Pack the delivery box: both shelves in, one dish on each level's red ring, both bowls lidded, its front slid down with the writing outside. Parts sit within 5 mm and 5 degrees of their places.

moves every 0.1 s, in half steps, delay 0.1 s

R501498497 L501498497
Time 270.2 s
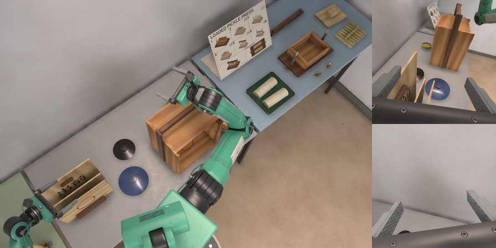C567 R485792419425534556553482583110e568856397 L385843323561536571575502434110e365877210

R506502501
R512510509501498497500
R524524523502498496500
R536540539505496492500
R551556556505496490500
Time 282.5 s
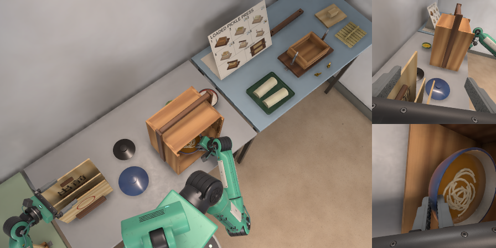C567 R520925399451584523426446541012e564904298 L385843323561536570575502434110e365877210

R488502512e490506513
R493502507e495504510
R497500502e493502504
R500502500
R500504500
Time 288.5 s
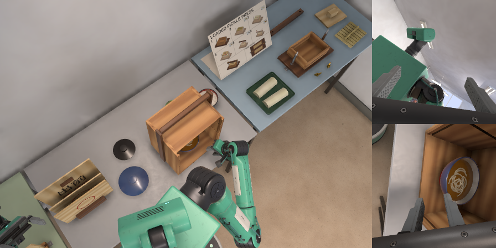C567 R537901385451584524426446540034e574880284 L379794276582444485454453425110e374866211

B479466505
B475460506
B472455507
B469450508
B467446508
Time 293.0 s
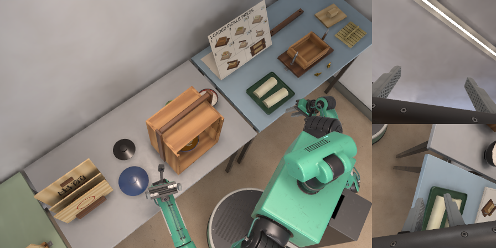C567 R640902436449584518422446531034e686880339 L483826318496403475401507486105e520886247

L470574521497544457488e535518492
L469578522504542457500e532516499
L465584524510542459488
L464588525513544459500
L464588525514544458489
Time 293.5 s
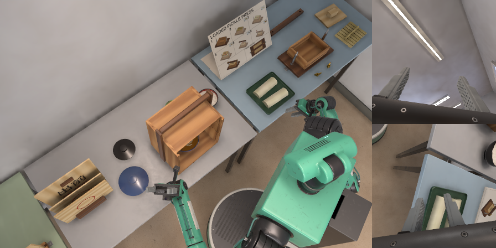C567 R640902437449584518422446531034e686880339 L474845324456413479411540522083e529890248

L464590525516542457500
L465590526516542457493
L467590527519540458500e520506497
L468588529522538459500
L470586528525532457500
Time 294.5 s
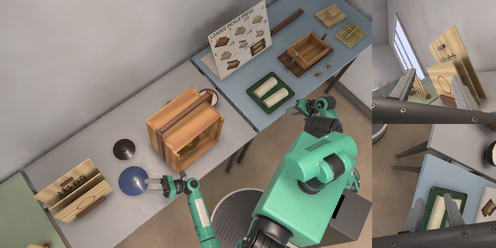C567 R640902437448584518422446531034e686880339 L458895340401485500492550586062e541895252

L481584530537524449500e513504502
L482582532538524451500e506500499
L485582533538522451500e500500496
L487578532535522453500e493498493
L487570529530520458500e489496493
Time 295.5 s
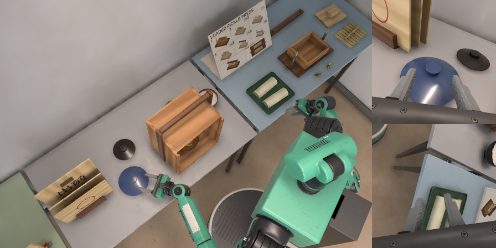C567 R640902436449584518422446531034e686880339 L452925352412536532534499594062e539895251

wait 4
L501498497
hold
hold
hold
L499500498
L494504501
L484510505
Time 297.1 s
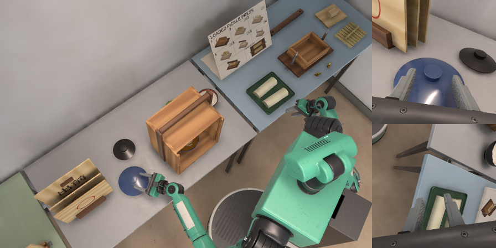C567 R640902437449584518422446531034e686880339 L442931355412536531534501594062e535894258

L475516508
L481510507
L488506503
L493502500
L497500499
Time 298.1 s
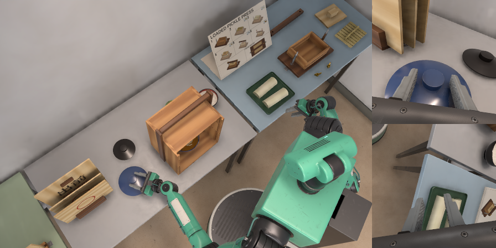C567 R640902436448584518422446531034e686880339 L438934357412536531534501594037e532893262

L501498497500500500463
hold
hold
L502492499
L503484498
L510472494500502500500
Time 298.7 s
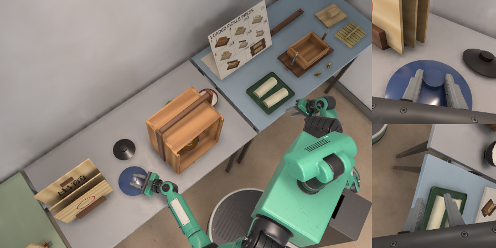C567 R640902437449584518422446531034e686880339 L438933357412536531534501594037e532893261

L523466488500504500500
L543460478500508500500
L564460467501512502500
L590468456501516502500e531496406
L605474450501518502500e536490398
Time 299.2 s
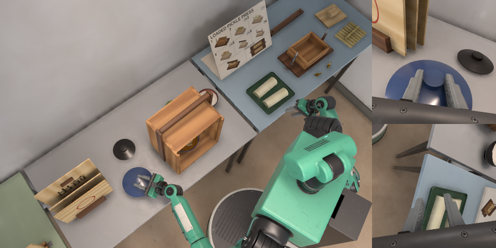C567 R640902436448584518422446531034e686880339 L451924350415537539542501591037e537893245

L612476450501520502500e540486398
L617476454501520502500e544482403
L622476462500520500500
L623474471500520500500
L625472482501520502500
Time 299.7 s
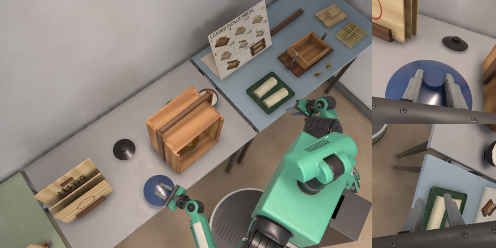C567 R640902436448584518422446531034e686880339 L479919340423537552556501583037e548888221

L623472490501520502500
L620474504500520500500
L611476521502520499500e528494485
L600476549503518501500e521510515
L589478572501518502500
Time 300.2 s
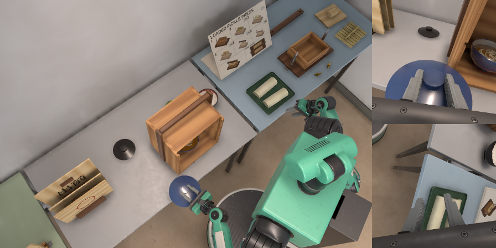C567 R640902436448584518422446531034e686880339 L512912343434536566571500571037e557886215

L575480592500518500500
L563482600500518500500
L546486601500514500500
L530490599500510500500
L508496594502506499500
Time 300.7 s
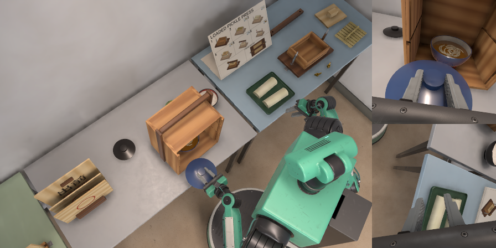C567 R640902436448584518422446531034e686880339 L527908368443536574579500561037e558895235

L492498587
L483500576500502500500
L484500562
L487500541
L493498523
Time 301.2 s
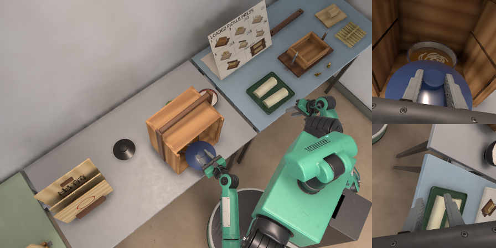C567 R640902437449584518422446531034e686880339 L524909387444537575580500560037e555898254

L496498509
hold
L501498497
hold
hold
L497498502
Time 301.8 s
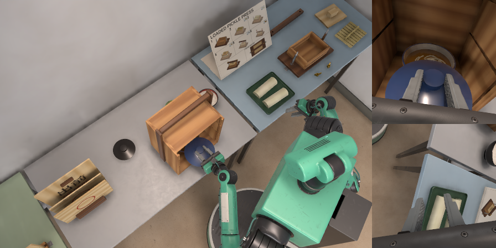C567 R640902437448584518422446531034e686880339 L524909388445537575580500560037e555899255

L491498508e486498508
L482498516e480498517
L475500525
L469500533
L464500541
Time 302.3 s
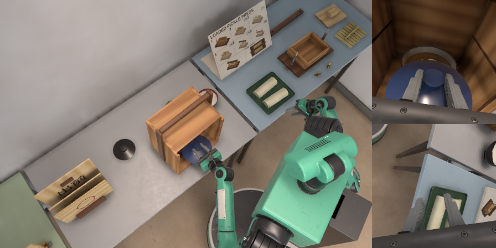C567 R640902437448584518422446531034e686880339 L517909395444537575580500560037e551898261

L461500543
L459500544
L461500543
L465500538
L471502529
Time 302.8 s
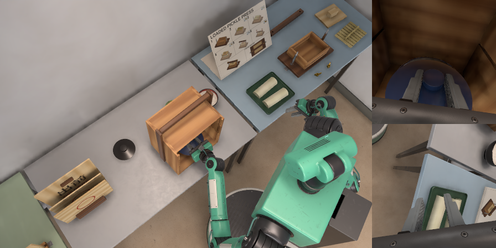C567 R640902437449584518422446531034e686880339 L507910407445537575580500560037e545897273

L479504523e481494523
L487506513
L494508506
L497508499
L501506497
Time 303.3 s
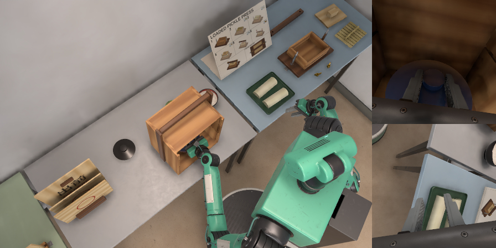C567 R640902437448584518422446531034e686880339 L504913410444537575580500560037e543896276

hold
L501502497500500500519
L501500497
hold
hold
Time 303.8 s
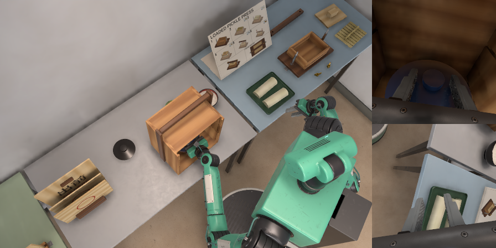C567 R640902437448584518422446531034e686880339 L504914410444537575580500560056e543896276

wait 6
L504496491
L509494485
L521492473
L531488460
L546488441
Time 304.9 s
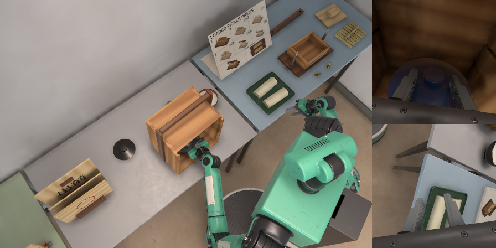C567 R640902437448584518422446531034e686880339 L507913406444537575580500560056e545897271

L554486427502498499500
L550486413501494497500e537506423
L537482404500490496500
L508476401500482493500
L479472400501474490500
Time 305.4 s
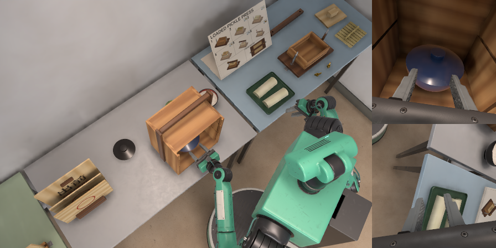C567 R640902437448584518422446531034e686880339 L519909385442538572577498563056e555898252

L453468400499468487500
L437464398499464484500e516496462
L427462400499460484500e511496472
L423464404499460484495e508498486
L416466418498458482500e502502511
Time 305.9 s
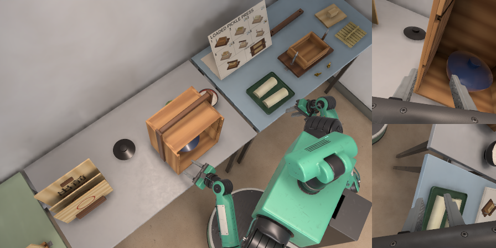C567 R640902436448584518422446531034e686880339 L503899357427548549551489585051e559897243

L410468431498456482491e493506535
L401470450498456482500e480508564
L394472464498454482491e469508587
L390474474497454480500e458504603
L389474479497454480495e445496609
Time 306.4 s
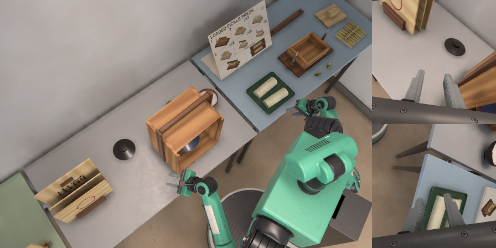C567 R640902436448584518422446531034e686880339 L480893345423560522516485598033e553899259

L386476483496456482500e447488617
L386478486497458483500e463480631
L383482490497460483500e469470641
L385486496498464485500
L383486497498464485500
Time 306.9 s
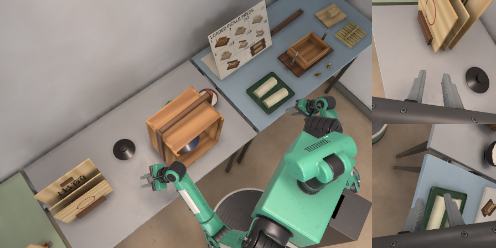C567 R640902437448584518422446531034e686880339 L447887342433573489473490596028e541892291

L380484496496464486500e416434596
L381486498496466486500e414424590
L388486501499468487500e405416568
L401486500498472489500
L416486497499476491500
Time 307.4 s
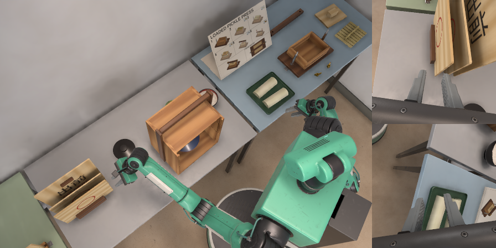C567 R640902437449584518422446531034e686880339 L417885342449580469445497584028e517873310

L442492498499484494500
L464492499500490496500
L485496498
L493496497
hold
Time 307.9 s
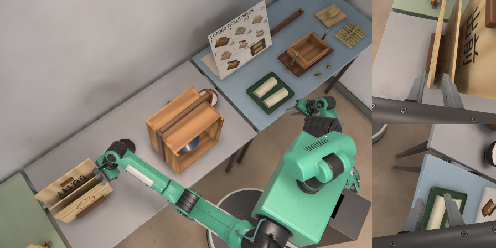C567 R640902437448584518422446531034e686880339 L408883342455582464438500578028e509863314

hold
L498502497
L496506493
L491516489
L489524486
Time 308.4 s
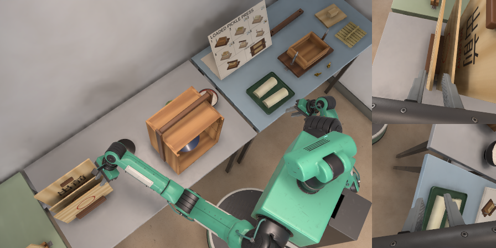C567 R640902437448584518422446531034e686880339 L406886340455582464438500579028e508863313

L484532482498500501500
L481536481e487502482
L480536482
L482532483
L486524485
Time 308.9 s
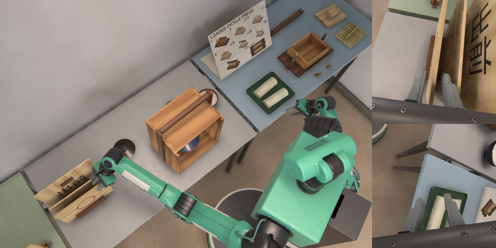C567 R640902437449584518422446531034e686880339 L402895336455581463438501578028e506864310

L491518489
L496510493
L498504497
hold
L501498497
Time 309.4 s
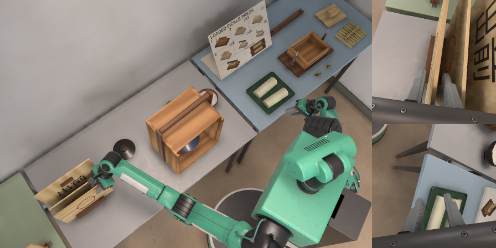C567 R640902437449584518422446531034e686880339 L400898335454581464438500579028e505864309

hold
L501498497500500500472
hold
hold
hold
hold
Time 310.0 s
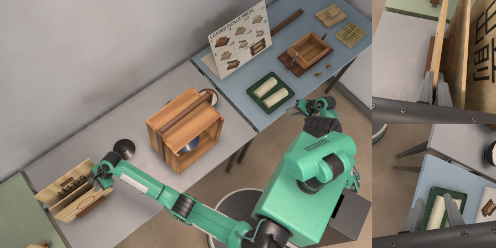C567 R640902437449584518422446531034e686880339 L400898335454581464438501579006e505864309

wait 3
L503490498
L503480498
L501460497
L501444497
L508430498499500503500e495492503
L516426499498504504500
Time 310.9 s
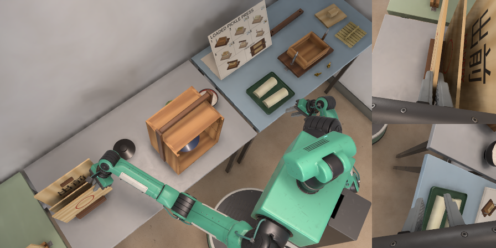C567 R640902437449584518422446531034e686880339 L400889335455582464438501579006e505862310

L536436497493510507500e529518513
L556456496485516509500e556542510
L582478492480524513500e577572488
L604492490475530517500e591590461
L615502485472534519500e603594439
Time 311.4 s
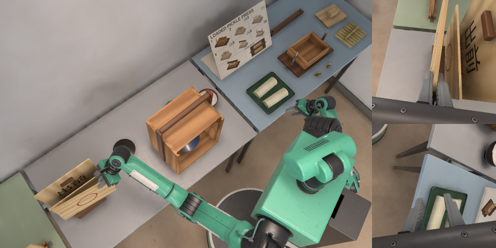C567 R640902437449584518422446531034e686880339 L414877335443573463450505587006e520876307

L616506483472536519500e601586424
L615510481472536519500e597576410
L616512478470538521500e594566397
L615510477470538521500e590554386
L611508474470536521500e580542378
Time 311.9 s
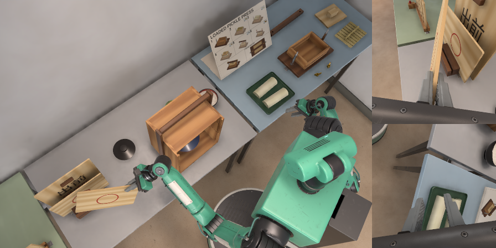C567 R640902437448584518422446531034e686880339 L448879330418550472482524595006e546895283

L607508472470536521500e571528372
L605510473471536522500e567516365
L609514471473536521500e564504360
L610520470474534523500e559490358
L613526470475534525500e555478356
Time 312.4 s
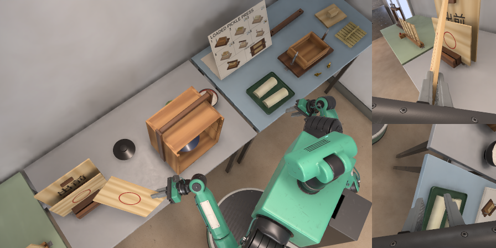C567 R640902436448584518422446531034e686880339 L476882323404528491505546589006e563898248

L616532471476534526500e548464356
L615534469476532526500e534454364
L615536469476534526500
L610536470476534526500
L610536470477534528500
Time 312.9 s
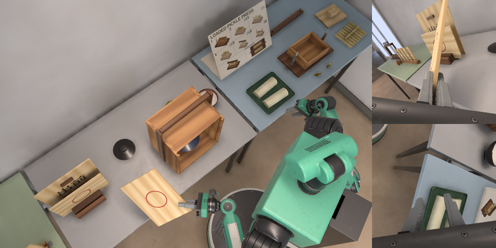C567 R640902436448584518422446531034e686880339 L504890317402508515517564575006e572886214

L606532470477534528500e487444414
L602530470477534528500
L598530473477534528500
L594528477477534528500
L580524489476538526500
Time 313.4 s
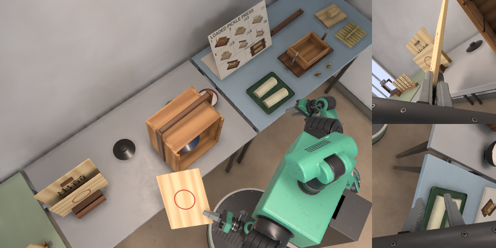C567 R640902436448584518422446531034e686880339 L534898308413489548518584552006e568873196

L564524501478540525500
L540524520478544525500
L524522535478548525500
L509518549479552523500
L504516556479554523500
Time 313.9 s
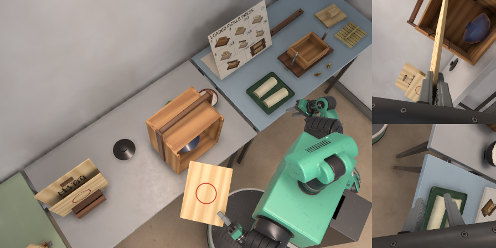C567 R640902436448584518422445531034e686880339 L544904313439486578516595529006e554867191

L499514564479554523500
L497512568479552523500
L492508568480548521500
L490504565484540519500
L486502558490528513500
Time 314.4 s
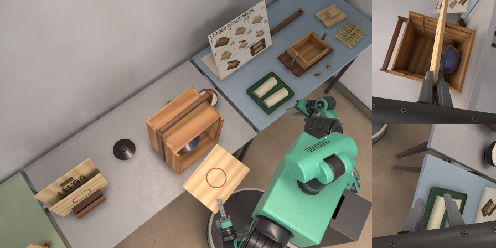C567 R640902436449584518422446531034e686880339 L544907329483497599505600504006e533865196

L481500549494518506500
L481498538497508502500
L482496528
L487498517503500501500
L490498511
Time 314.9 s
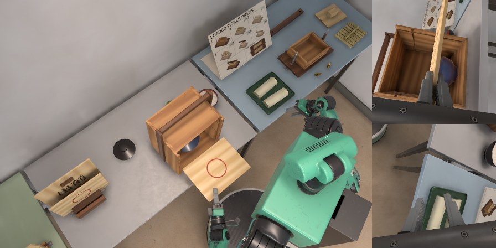C567 R640902436449584518422446531034e686880339 L540907339495501600500600499006e528868202

hold
hold
hold
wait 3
L501500502
hold
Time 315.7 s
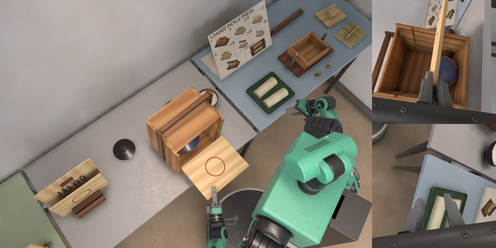C567 R640902436449584518422446531034e686880339 L539908340495500600500600500006e527868203

L501498502
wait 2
L500500500
L499502503
L496504505503502501500
L495502508
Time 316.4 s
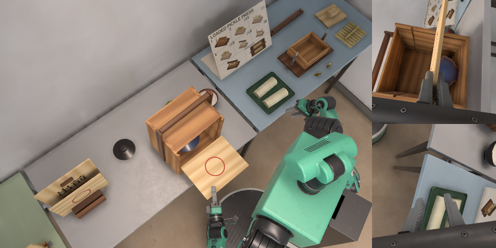C567 R640902436448584518422446531034e686880339 L538909341495500600500600500006e526869204

L495500508
L494498509
L493498507
L490498504
L492498502
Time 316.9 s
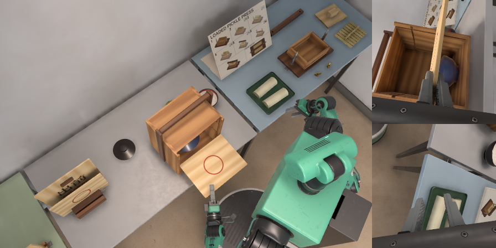C567 R640902436448584518422446531034e686880339 L536909343496500600500600500006e525869205

L490498504
L493498507
L494498509
L494498509
L494496509
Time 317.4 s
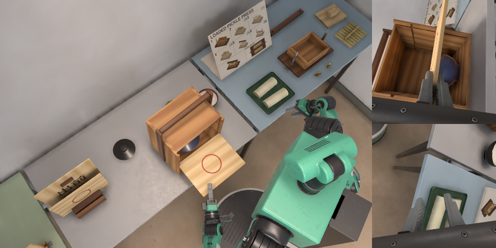C567 R640902436449584518422446531034e686880339 L534909345496500600500600500006e524870207

L494496506
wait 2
L502498499
hold
L501498502502498499500
L499498503
